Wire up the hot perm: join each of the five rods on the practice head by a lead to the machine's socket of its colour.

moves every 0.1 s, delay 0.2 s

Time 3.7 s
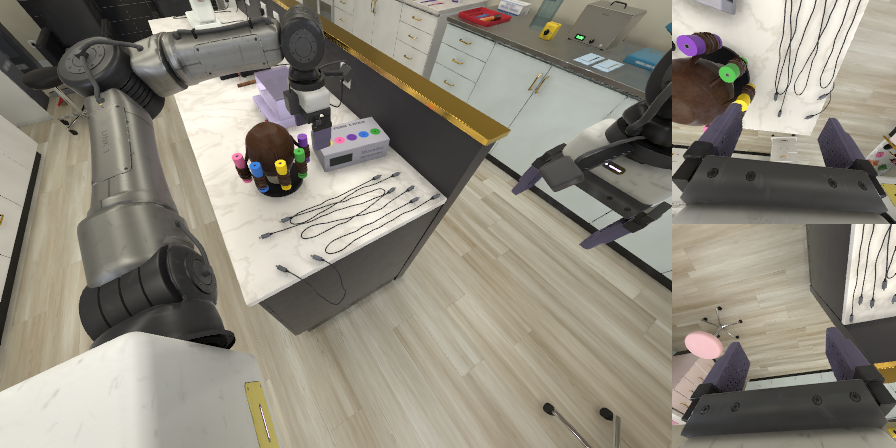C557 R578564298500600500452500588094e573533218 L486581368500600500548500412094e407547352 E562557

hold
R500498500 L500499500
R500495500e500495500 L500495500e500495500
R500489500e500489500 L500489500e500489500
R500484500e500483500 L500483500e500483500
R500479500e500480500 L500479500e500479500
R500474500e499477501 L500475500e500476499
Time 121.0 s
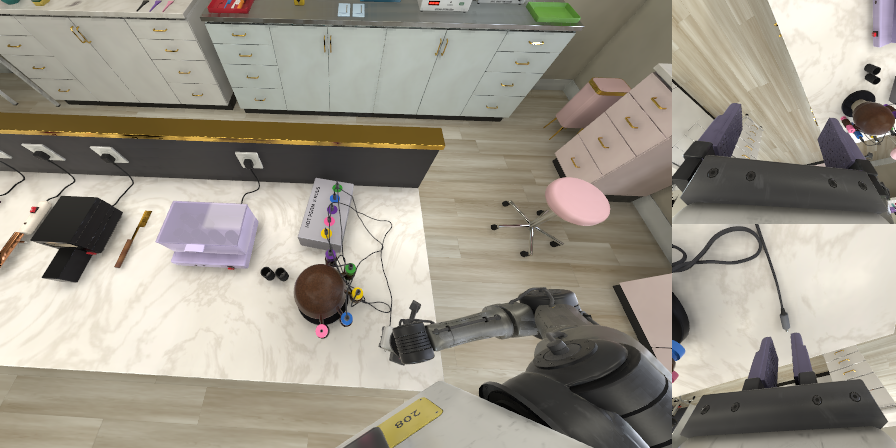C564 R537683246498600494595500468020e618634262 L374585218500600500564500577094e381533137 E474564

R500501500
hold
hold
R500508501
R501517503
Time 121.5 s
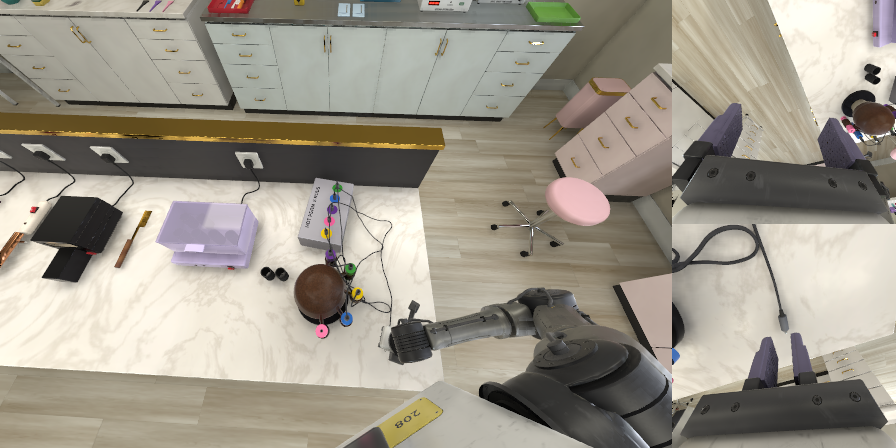C564 R537684246499600495595500468020e618634262 L374585218500600500564500577094e381533137 E474564

R501527504
R501532504501500500500
R501529503
R500522501
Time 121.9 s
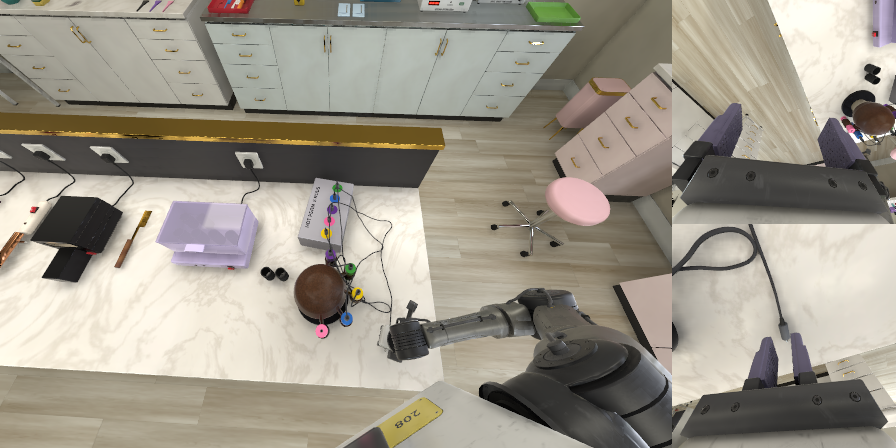C564 R537693247499600495595500468020e618635261 L374585218500600500564500577094e381533137 E474564

R500514501
R500508500
R500503500
hold
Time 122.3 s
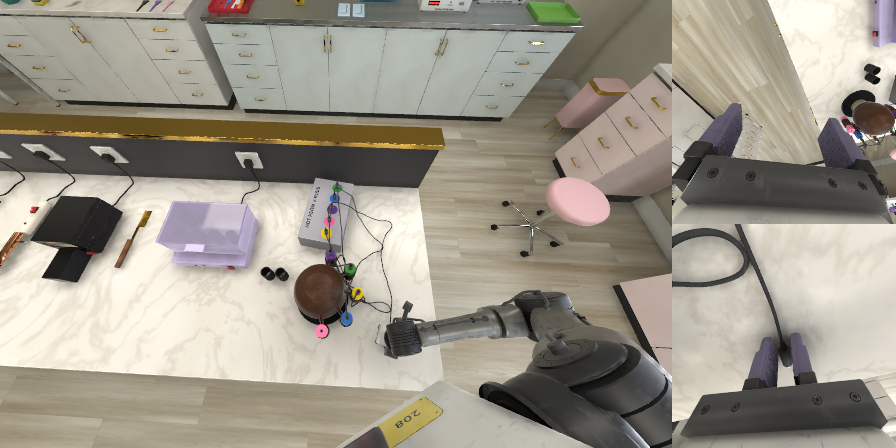C564 R537701247499600495595500468020e617636260 L374585218500600500564500577094e381533137 E474564

R500500500500500500480
hold
hold
hold
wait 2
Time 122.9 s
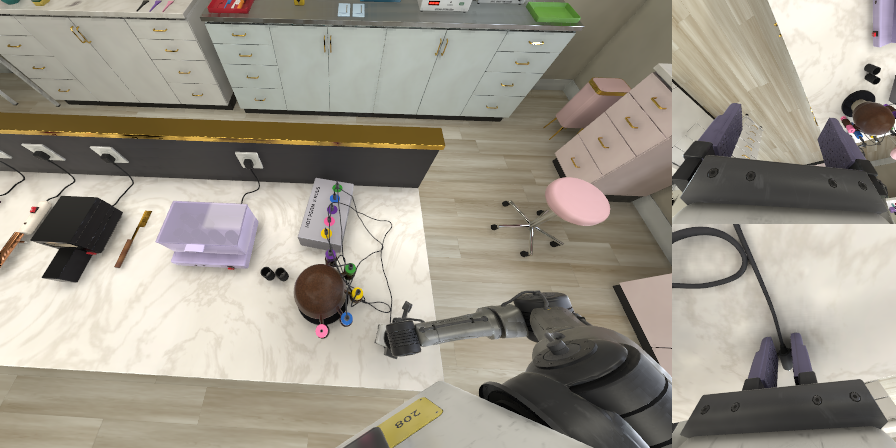C564 R537701247499600495595500468013e617636260 L374585218500600500564500577094e381533137 E474564

hold
hold
R500496500
R499491500
R497484499503498502500
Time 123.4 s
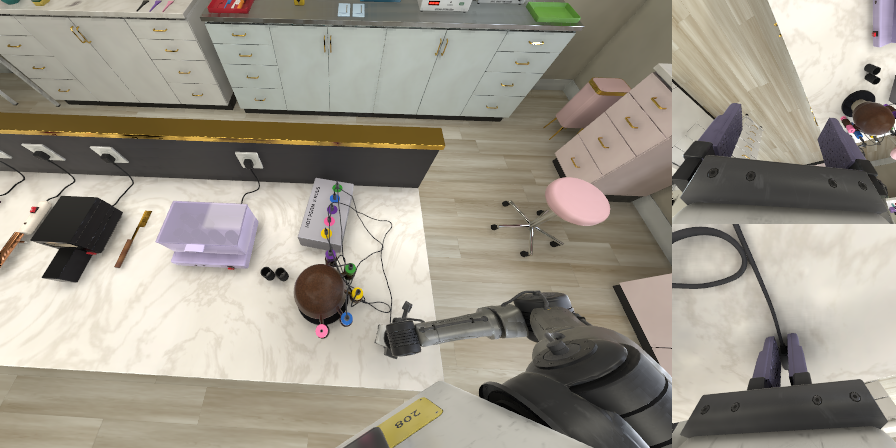C564 R537700247499600495595500468013e617636260 L374585218500600500564500577094e381533137 E474564

R493478498507495504500
R487473495512490506500
R480470494517486508500
R474470493521482510500
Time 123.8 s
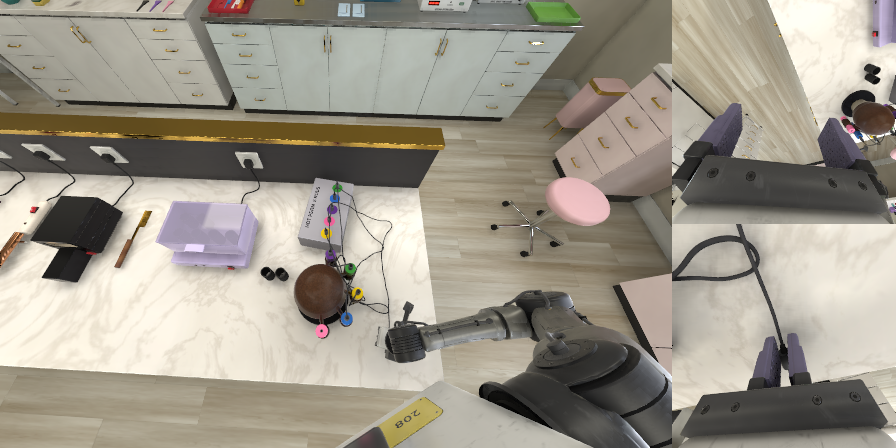C564 R534692247494600505597507475013e617636260 L374585218500600500564500577094e381533137 E474564

R471470494524480511500
R469469495526481511500
R469468497527482511500
R470467499528482510500
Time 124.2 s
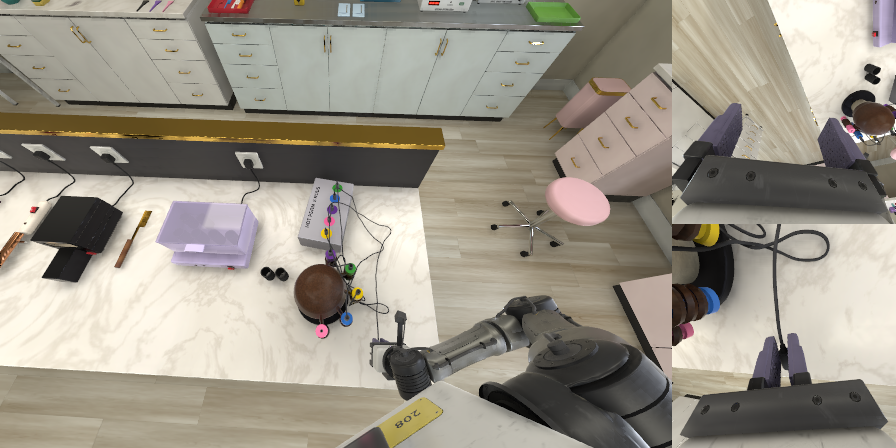C564 R523679244474591533597525508013e611640257 L374585218500600500564500577094e381533137 E474564

R470466500529483510500
R469466502529485510500
R469466504529487510500
R470465506530488510500e478507510
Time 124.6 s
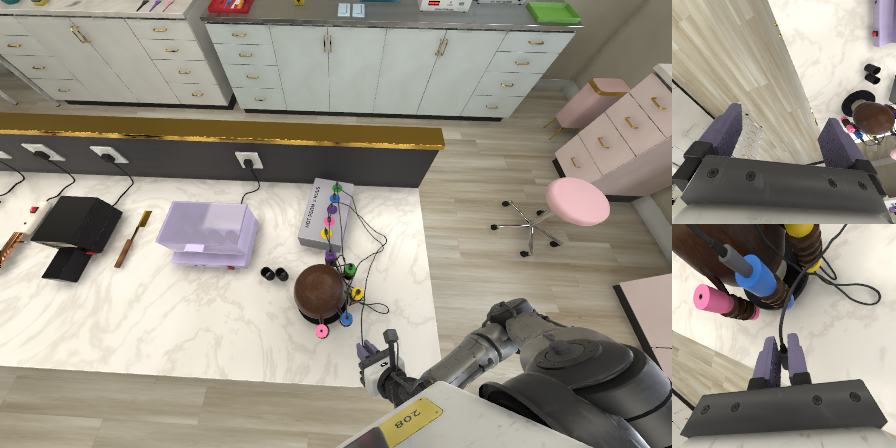C564 R510665244452567557587527542013e604645256 L374585218500600500564500577094e381533137 E474564

R472465507531490509500e477506513
R472465509531492509500
R472468511529493508500
R474476513524495507500
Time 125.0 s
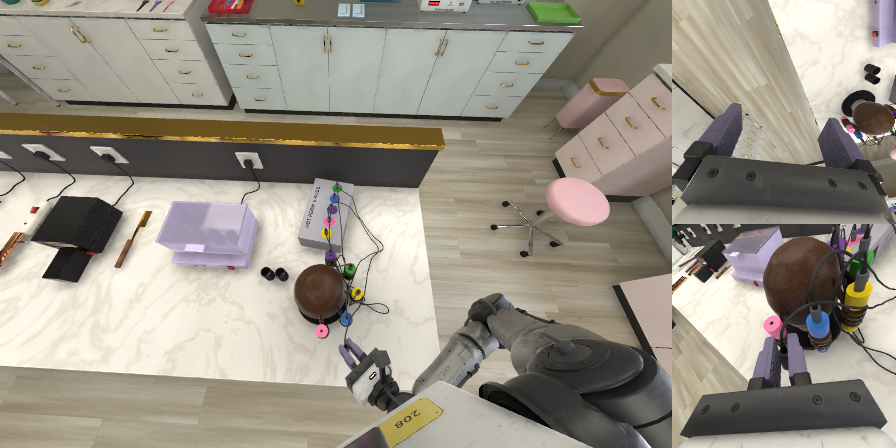C564 R498651247436531570576514563013e594648261 L374585218500600500564500577094e381533137 E474564

R477486515518497506500
R481498514511498504500
R486507513505499501500e489499512
R491511509
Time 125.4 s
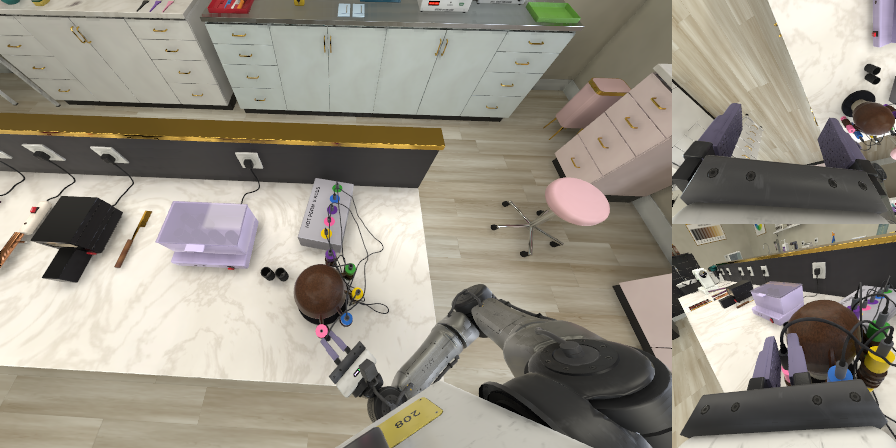C564 R487645253430505572572501570013e587649267 L374585218500600500564500577094e381533137 E474564

R495511505500500500500
R498509501
R500506500
hold
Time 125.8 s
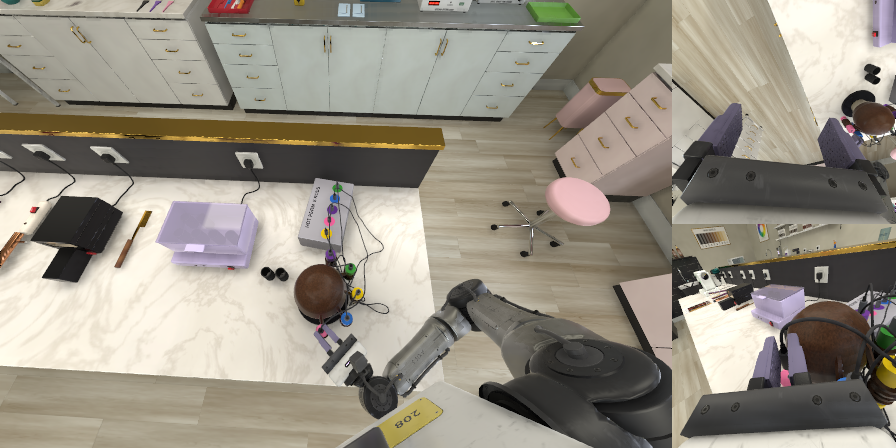C564 R485649255430504572572500570013e585649269 L374585218500600500564500577094e381533137 E474564

R500501500
R500501500
hold
hold
hold
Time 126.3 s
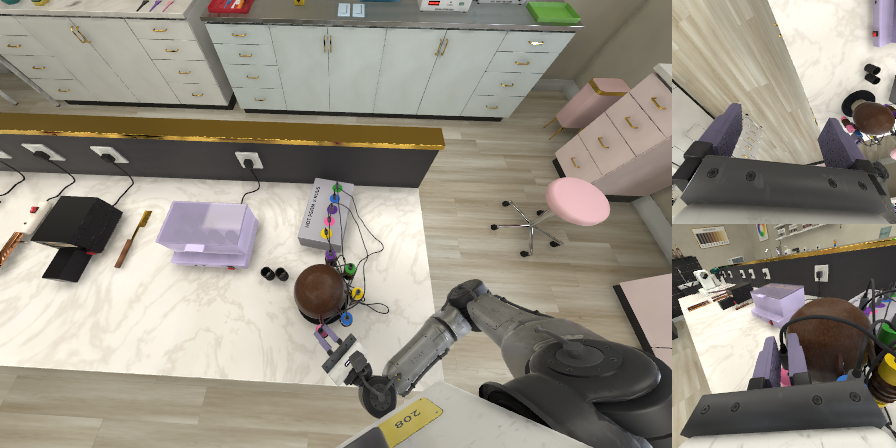C564 R485649255430504572572500570013e585649268 L374585218500600500564500577094e381533137 E474564

R500503500
R500507500
R500508500
R500506500
R500504500
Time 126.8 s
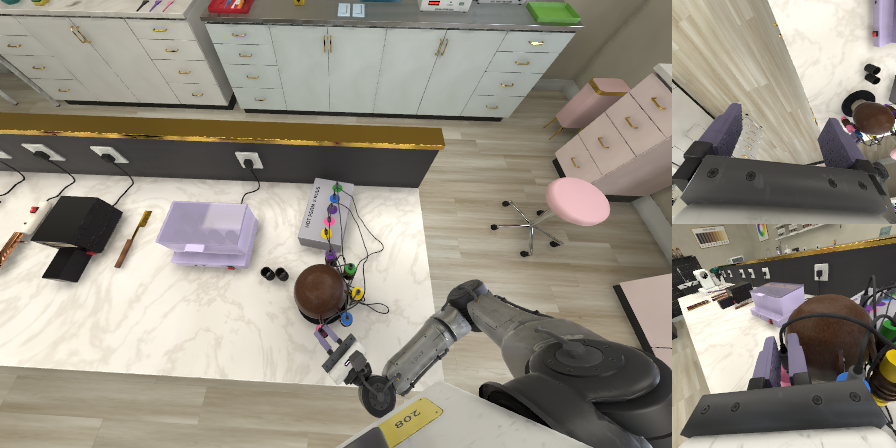C564 R485652255430504572572500570013e585649268 L374585218500600500564500577094e381533137 E474564

R501504499
hold
hold
R501502500
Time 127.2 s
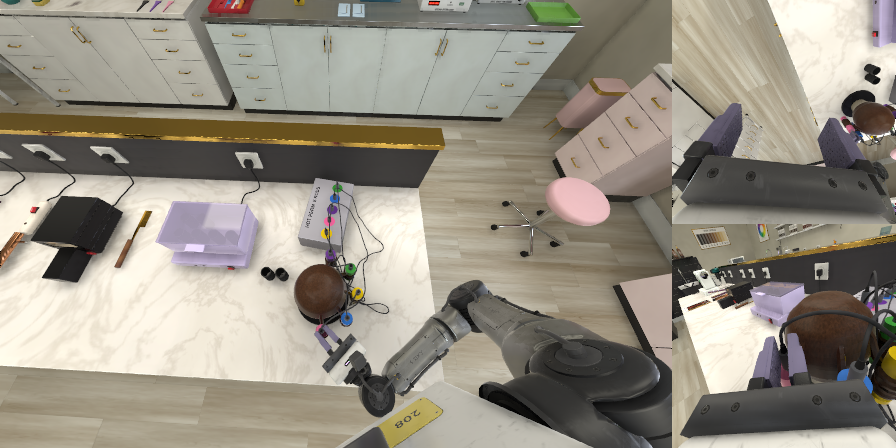C564 R485653255430504572572501570013e585649268 L374585218500600500564500577094e381533137 E474564

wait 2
R501505500
R501507500
R502509499
R502510499
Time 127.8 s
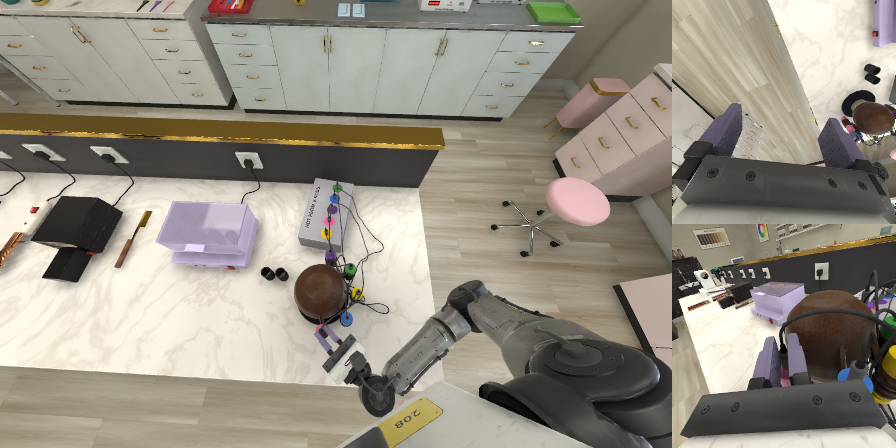C564 R485653255430504572572501570013e585649268 L374585218500600500564500577094e381533137 E474564

R502509499
hold
hold
R501503500
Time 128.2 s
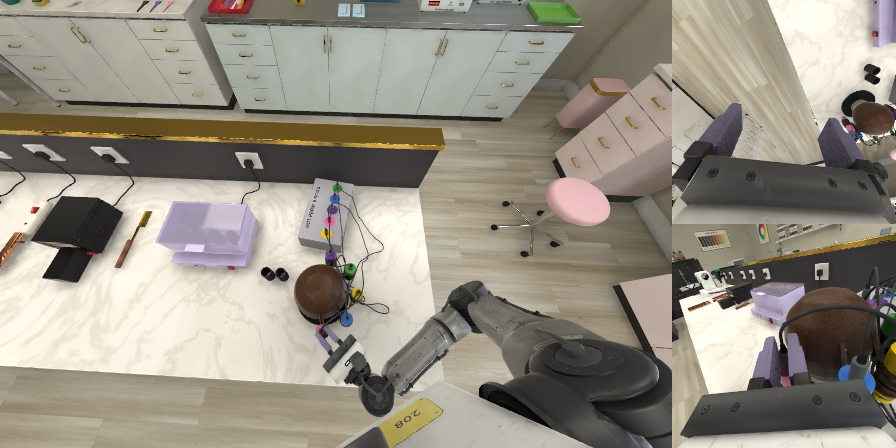C564 R485654255430502572572501570013e585649267 L374585218500600500564500577094e381533137 E474564

R500500500499500498510
R500499500499500499507
hold
hold
hold
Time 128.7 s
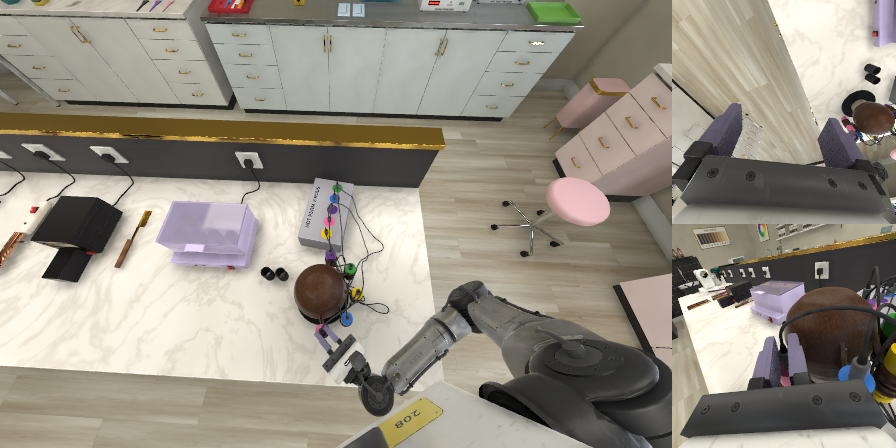C564 R485654255430504571572501570021e585649268 L374585218500600500564500577094e381533137 E474564

hold
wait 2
R502500498
R506499494e502499499
R512496487e506499496
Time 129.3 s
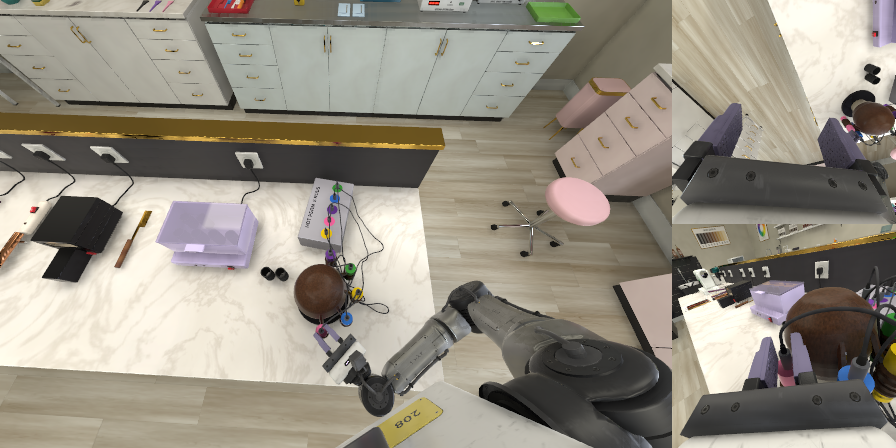C564 R485654255430504572572501570020e586649267 L374585218500600500564500577094e381533137 E474564

R518490482500500500520e510500492
R525483475e516500486
R529477471e518500483
R528475471e517499482
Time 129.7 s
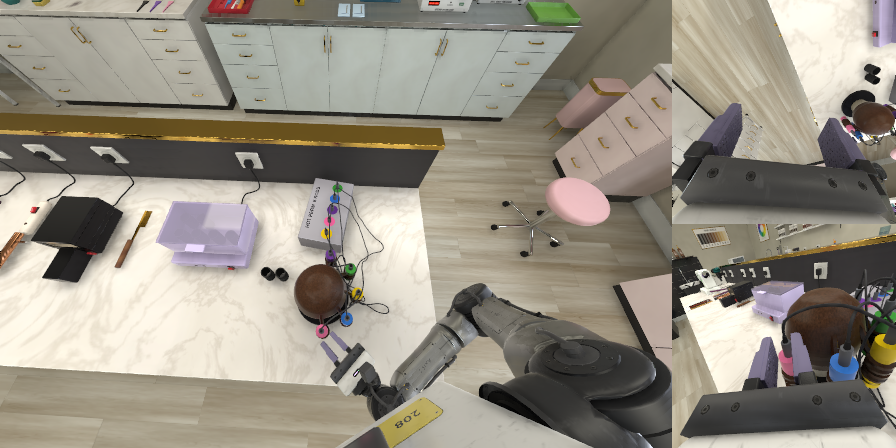C564 R493650248430504571572501570020e590649264 L374585218500600500564500577094e381533137 E474564

R525477475e515499483
R518482482e511499487
R512489488
R505495494
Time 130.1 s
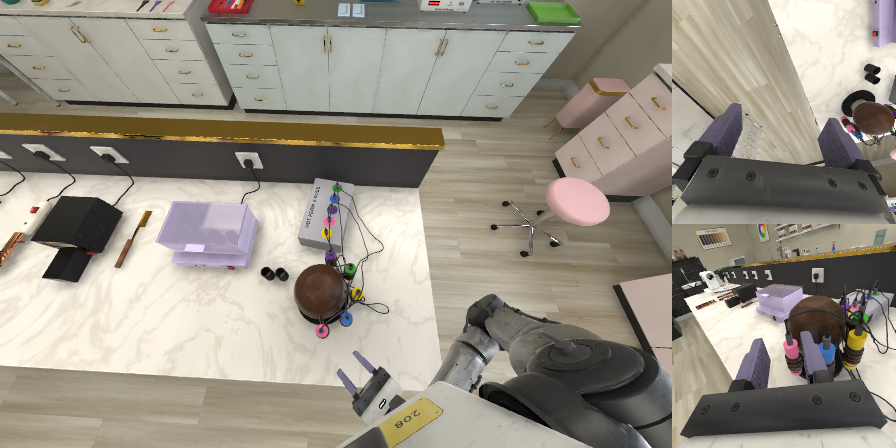C564 R504640236430505571572501570040e596648257 L374585218500600500564500577094e381533137 E474564

hold
hold
hold
hold
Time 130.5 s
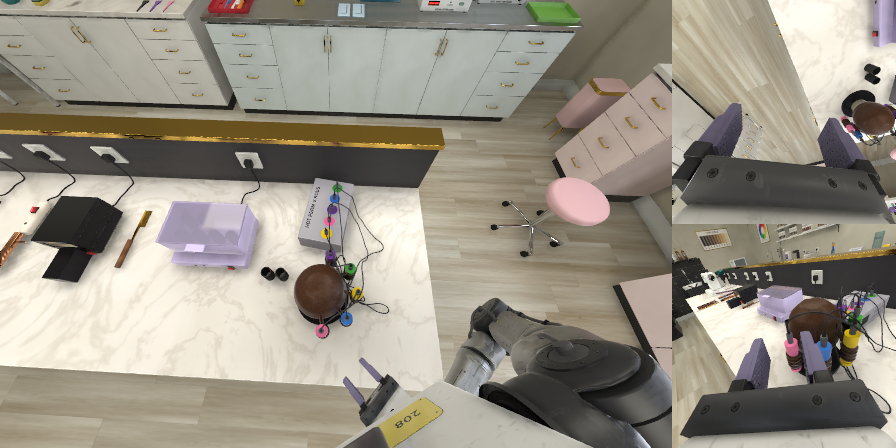C564 R504639235430504571572501570040e597648256 L374585218500600500564500577094e381533137 E474564

hold
hold
hold
hold
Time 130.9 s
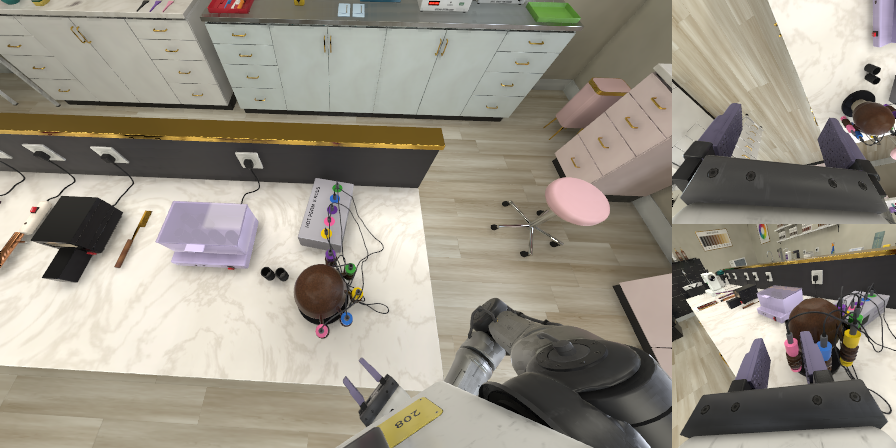C564 R504639235430504572572501570040e597648256 L374585218500600500564500577094e381533137 E474564

hold
hold
hold
hold
